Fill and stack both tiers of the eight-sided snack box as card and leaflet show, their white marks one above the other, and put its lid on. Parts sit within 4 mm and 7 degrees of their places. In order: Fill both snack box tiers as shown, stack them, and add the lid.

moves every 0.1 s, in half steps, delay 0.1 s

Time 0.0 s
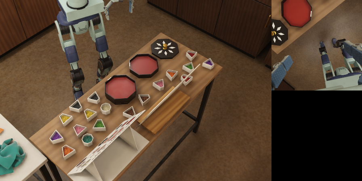C552 R481785619501600499411500455138e422689678

hold
B503499502
B511497508
B523495517
B535493525
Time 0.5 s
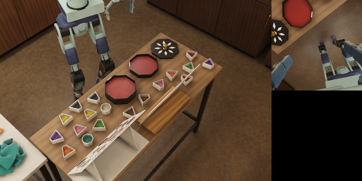C552 R484785616501600499412500453138e423689674

B545491531
B552490537
B559488542
B562488544
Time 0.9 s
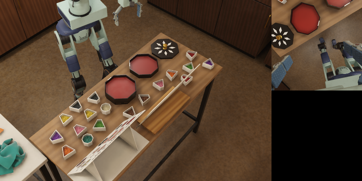C552 R499785604501600499418500443138e432689654

B564488545
B564488546
B561488544
B556489540
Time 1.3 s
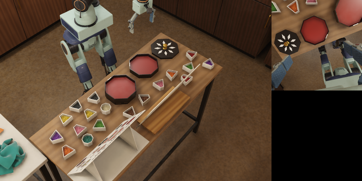C552 R519785590501600499426500433138e446689632

B550490536
B542492530
B531494523
B521495515
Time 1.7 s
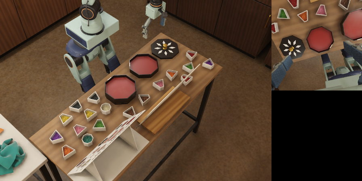C552 R534785583500600500433500426138e457689618

B509498507
hold
hold
hold
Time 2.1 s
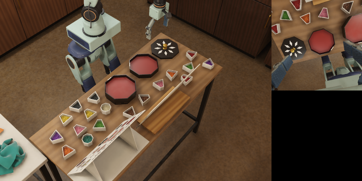C552 R535785583501600500434500425138e459689616

hold
hold
hold
R488492489500504500460
R475486474500508500460
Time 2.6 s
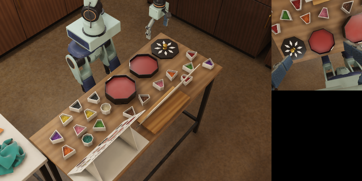C552 R535785583501600500433500425138e458689616

R453490451500516500460
R434502427500522500460
R418524409500532500465
R409548404500540500500
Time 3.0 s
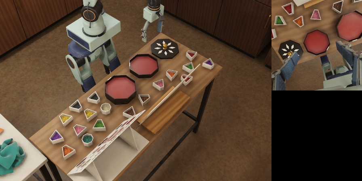C552 R524784570501600500424501435098e452688615

R406574401499546501500
R406592401499548501500
R406602401499550501500
R406604401499550501500
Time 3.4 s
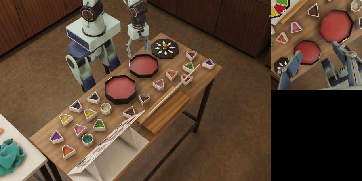C552 R503801549501600500406501465080e458689608

R406602401499550501500
R406602398499552501500
R403604395499550501500
R406604398497546500500
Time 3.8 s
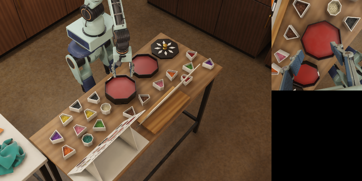C552 R483824527500600501400500503080e471698588

R414602405497536500500
R421598415497528500500
R446574441497518500500e502556425
R472544468
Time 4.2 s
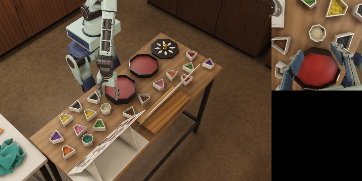C552 R464845508500600502404500528080e473713566

R493518487
R498506496497500500500
hold
R503500500
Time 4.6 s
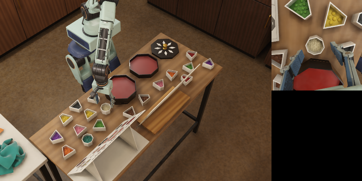C552 R461849506500600500405500530080e472714564

hold
hold
R504512498
R507526496
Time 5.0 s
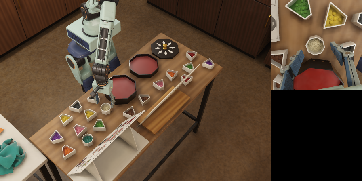C552 R462849505500600500405500530080e473715563

R505538494
R503540497
R500530500
R500518500500500500460
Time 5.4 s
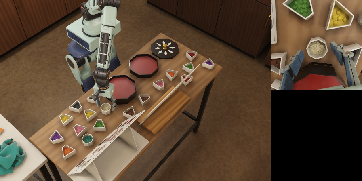C552 R463857505500600500405500530080e474720559

R500508500500500500460
R500502500500500500460
R500500500500500500460
R500500500500500500460
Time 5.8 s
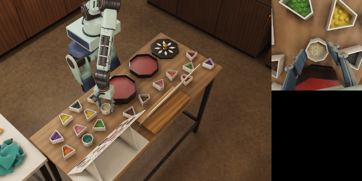C552 R463858505500600500405500530057e474720558

R500500500500500500490
R500498500500500500490
R500486500500500500490
R501470501
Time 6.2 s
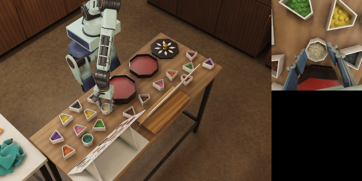C552 R463858505500600500405500530057e474720559

R507444510500498500500
R512420522500494500500
R525410546500486500500
R537418568500480500500
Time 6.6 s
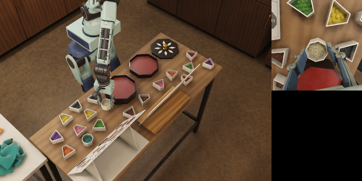C552 R465844508500600500404500527057e472709571

R549442590501472501500
R557470603501466501500
R555502602501468501500
R548526589503474500500
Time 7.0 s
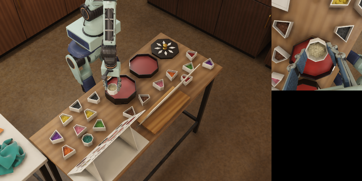C552 R476834528500600499400500505057e471699588

R533534561503482500500
R518530533
R507518513501498499500
hold
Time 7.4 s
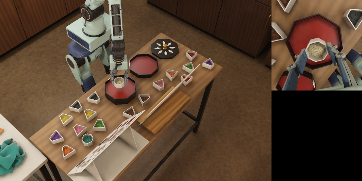C552 R482841539500600500400500494057e473699589

hold
hold
R501508499
R503518497
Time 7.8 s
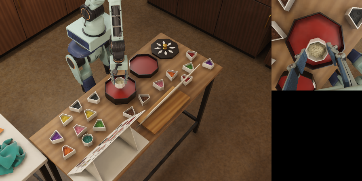C552 R482841539500600500400500494057e474700588

R504528496
R503532497
R501524499
R500516500
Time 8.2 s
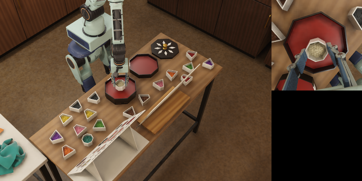C552 R483847538500600500400500494057e476703583

R500508500
hold
hold
R500500500500500500515
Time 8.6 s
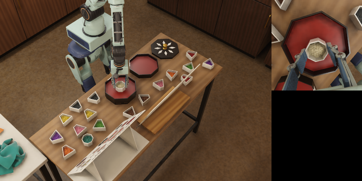C552 R483849538500600500400500494057e477703583

R500500500500500500504
R500494500
R500480500
R501464499
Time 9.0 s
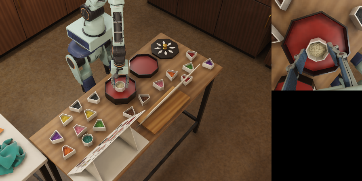C552 R483848538500600500400500494061e476702584

R504452498500498500500
R515458492500494500460
R535478481500490500460
R558496464500482500464
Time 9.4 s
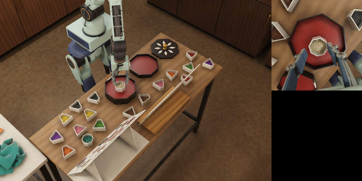C552 R485839537500600500400500491050e474700589

R585504451500474500500e549534477
R597516443500470500500
R599536445500470500500
R578548455500476500500
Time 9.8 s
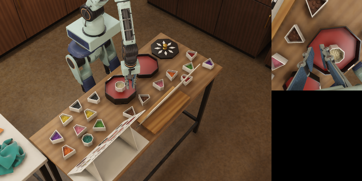C552 R504841526499600500404500472019e486709582

R547544473499484499500
R519526488
R504510496
R501502499
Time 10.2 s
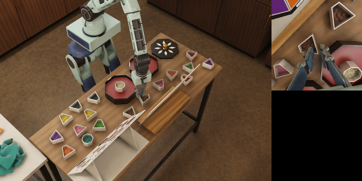C552 R513848521499600500407499463019e491715577

hold
hold
R503510497
R506522497501498499500
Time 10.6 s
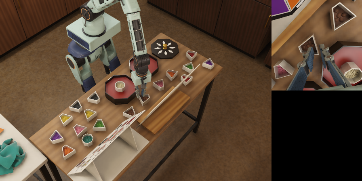C552 R513849521500600500407500463019e491716577

R506532497
R504534498500500500500
R503526500
R500514500500500500480
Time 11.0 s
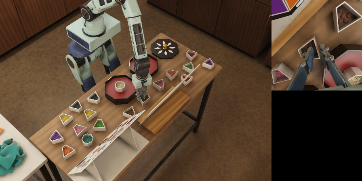C552 R514855520500600500407500463019e493720573

R500506500
hold
hold
hold
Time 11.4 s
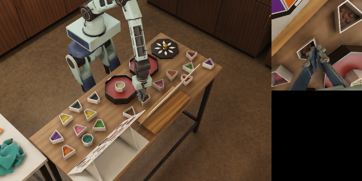C552 R514857520500600500407500462002e493720573

hold
R500496500
R500484500
R500468500
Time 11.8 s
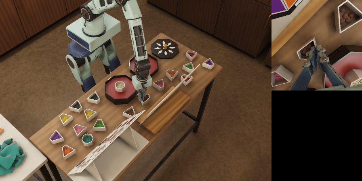C552 R514855520500600500407500462002e492720574

R500438500
R497416500
R486418500500496500500
R469440501500490500500
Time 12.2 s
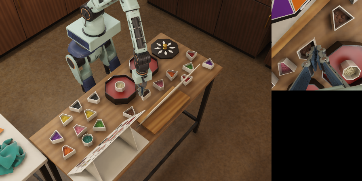C552 R513840521500600500408500461002e487711580

R439466500500482500500
R410486503501474501500
R384498504501466501500
R371500505500460500500
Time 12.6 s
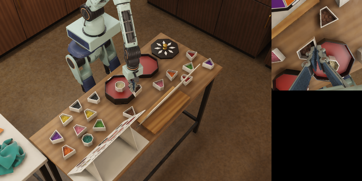C552 R494836521500600500417500445002e476704580

R377498505500460500500
R391498505501466501500
R422500504501478501500
R458500501501490501500
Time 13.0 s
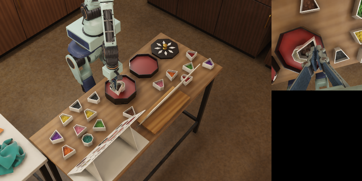C552 R471836522501600500432500426002e463700580

hold
R497500500
hold
hold
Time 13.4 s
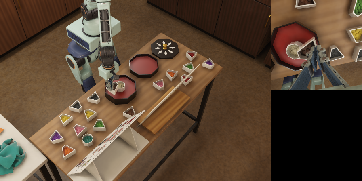C552 R469836522500600500434500425002e462700579

R499506499
R497514497500498500500
R497524500
R499532501
R500538500
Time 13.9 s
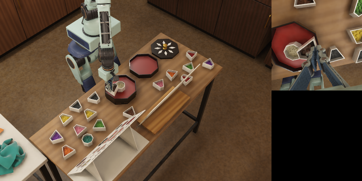C552 R469840522500600500434500425002e463702576

R500536500
R500526500
R500516500
R500508500
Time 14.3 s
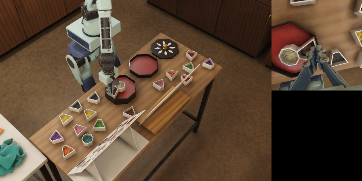C552 R469846522500600500434500425002e465705572

hold
hold
R500500500
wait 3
R500500500500500500514
hold
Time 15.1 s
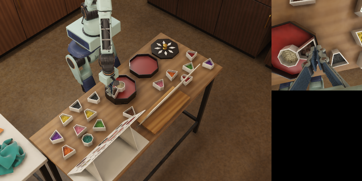C552 R469847522500600500434500425002e465705572

hold
hold
hold
hold
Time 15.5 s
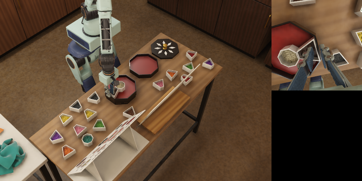C552 R469847522500600500434500425020e465705572

R500494500
R500482500
R503466506
R513446515500496500500
R532442527500490500500
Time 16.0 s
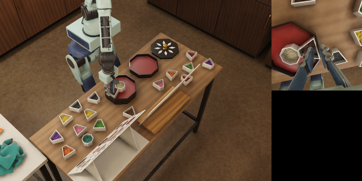C552 R469841523500600500435500424020e463701578

R558460546500482500500
R581482565500474500500
R600494575500466500500
R610498576500460500500
